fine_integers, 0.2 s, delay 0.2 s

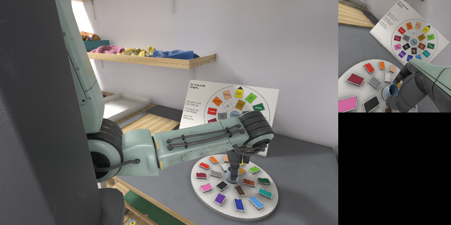R 241 -436 55, -2 -3 -100, 90 -43 0, 22, tips 20 27 149, 21 81 150, 8 55 76, -14 51 67. Base. Camera -204 -163 484, 91 -10 -40, -11 -99 0
24138,-43650,5463,26362,16707,-489,2176,1956,2685,14873,2056,8089,15021,831,5454,7564,-1426,5145,6712,0,0,0

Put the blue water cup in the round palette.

24272,-43807,4376,26359,16706,-496,2430,1948,2474,14891,2042,8306,15049,834,5374,7627,-1429,5148,6704,-2,14,-2
